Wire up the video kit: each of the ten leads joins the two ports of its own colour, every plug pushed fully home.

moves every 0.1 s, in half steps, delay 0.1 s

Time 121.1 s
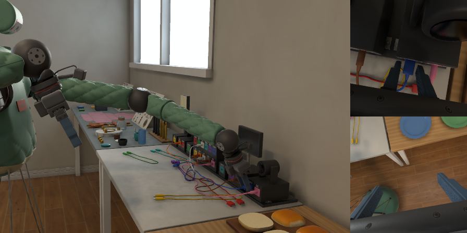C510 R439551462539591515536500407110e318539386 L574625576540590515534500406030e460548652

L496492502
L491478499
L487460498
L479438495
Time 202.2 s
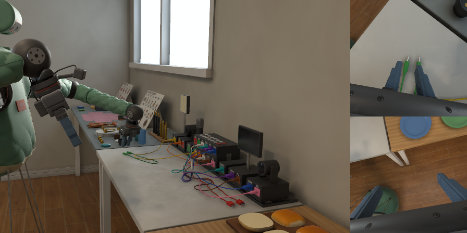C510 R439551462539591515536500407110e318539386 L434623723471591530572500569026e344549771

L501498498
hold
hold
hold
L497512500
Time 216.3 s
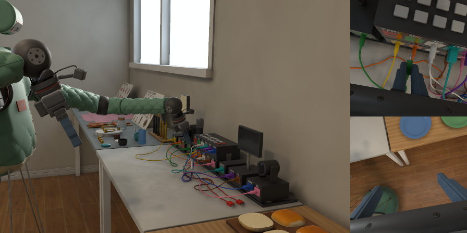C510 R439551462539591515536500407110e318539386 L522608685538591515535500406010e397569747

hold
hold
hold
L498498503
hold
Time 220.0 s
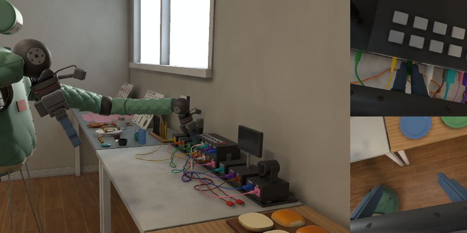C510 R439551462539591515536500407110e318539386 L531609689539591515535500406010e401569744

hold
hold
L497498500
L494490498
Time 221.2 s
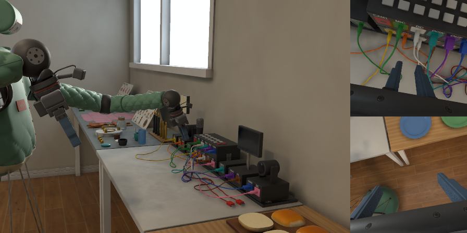C510 R439551462539591515535500407110e318539386 L516599670534593516537502407026e402567744

L509500388499494514500e586512422
L523506393501494516497e592510411
L537516401501494516500
L554530415499494514500
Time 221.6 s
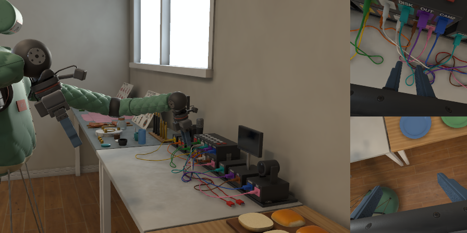C510 R439551462539591515536500407110e318539386 L519601647522596518541507409026e418569730

L567546442499494509494
L568562460500496507491
L561570477499498504500
L543564489499498502500e525518452
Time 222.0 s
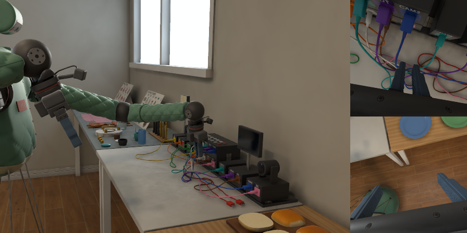C510 R439551462539591515536500407110e318539386 L533612635513597518544511411014e432573711

L520552497
L503532502
hold
hold
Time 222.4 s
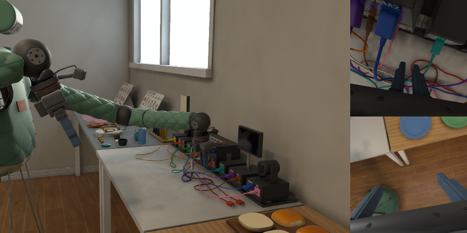C510 R439551462539591515536500407110e318539386 L537622634513598518545510411014e434576706

hold
hold
L497512498497506500500
L495524496495514504500
L494536495495516504500
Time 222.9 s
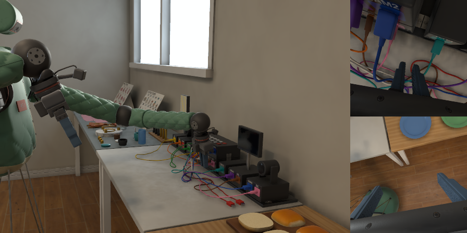C510 R439551462539591515536500407110e318539386 L537623633513598517543510410014e434577706

L496536495493516503500
L496534492
L496528495497504500500
L498524496
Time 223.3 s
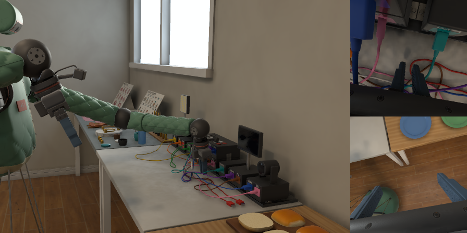C510 R439551462539591515536500407110e318539386 L537631632512599512534507406014e432581706

L498520499
hold
L497502500
L497500500500500500486
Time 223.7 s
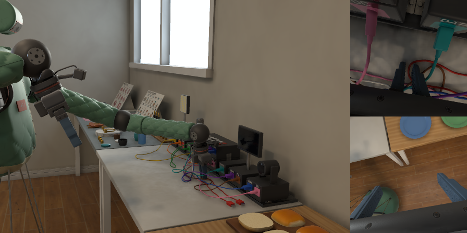C510 R439551462539591515536500407110e318539386 L537635631512599511533507406014e432583705

hold
hold
L498500503
hold
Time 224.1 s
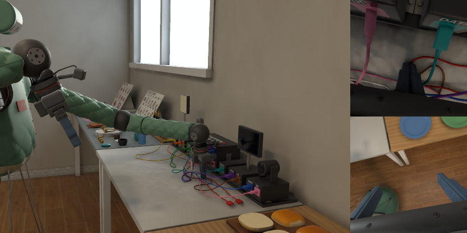C510 R439551462539591515536500407110e318539386 L537636631512599511533507406003e432583705

hold
L498484503
L498466503e511482498
L498448503
L496440505
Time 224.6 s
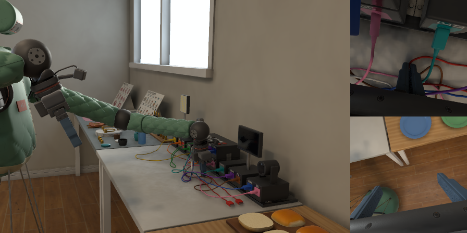C510 R439551462539591515536500407110e318539386 L537633631512599511533507406003e432582705

L495434506497500498500
L496430509495498496500
L493426513495498496500
L492424514495498496500e502472514
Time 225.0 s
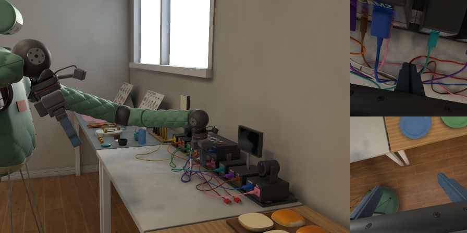C510 R439551462539591515536500407110e318539386 L536620632514599510533505406003e432577708

L492424514495498496500e502470514
L492424511e504474508
L493422513497500498500e505474506
L493424510e510468503
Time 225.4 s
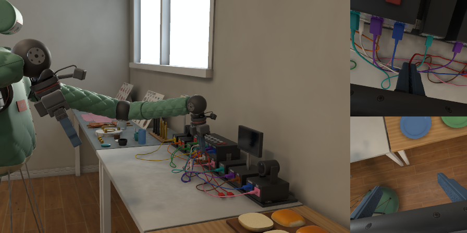C510 R439551462539591515536500407110e318539386 L535602635516598507535501406003e432571713

L494424508
L494422508
L494426508
L494428508
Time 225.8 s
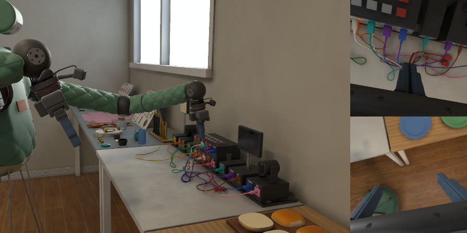C510 R439551462539591515536500407110e318539386 L534587637517598506534500406003e433564715

L494438505e514466495
L495452504e510462500
L496472505e507472500
hold
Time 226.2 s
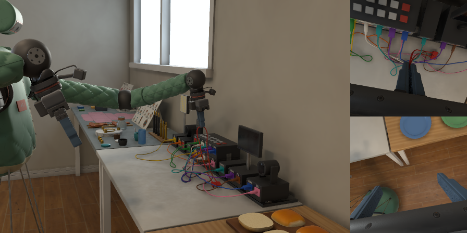C510 R439551462539591515536500407110e318539386 L534576637517598506534500406003e434557716

hold
hold
L498482503
L495466506
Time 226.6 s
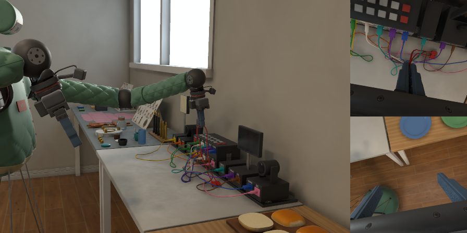C510 R439551462539591515536500407110e318539386 L534575638516598506534500406003e434556716

L494452508e506462502
L495444511e504442508
L496440509e508442503
L494440505e506446502
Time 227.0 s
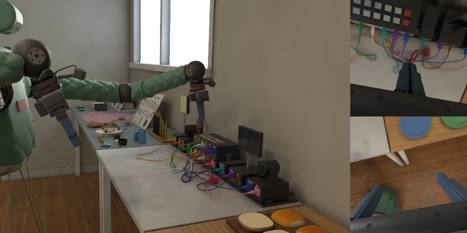C510 R439551462539591515536500407110e318539386 L533565639517598506535500406003e434548718

L494442501e510440497
L494440501e509444494
L494442498e506448495
Re511494498 L492440497e505442494
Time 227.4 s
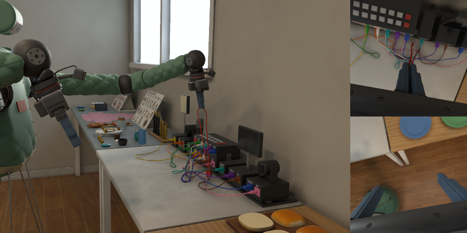C510 R439551462539591515536500407110e318539386 L533554639516598506534500406003e435536719

L492440497e507452490
L492440497e511462485
L495450496e505458489
L495460496e504452491
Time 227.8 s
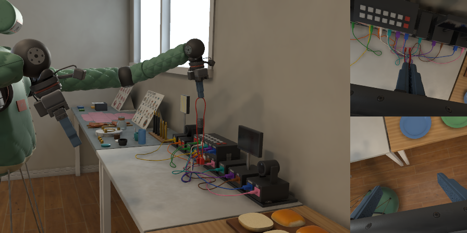C510 R439551462539591515536500407110e318539386 L532542638516598506534500406003e435525719

L496476499e503468492
L496486502
hold
hold
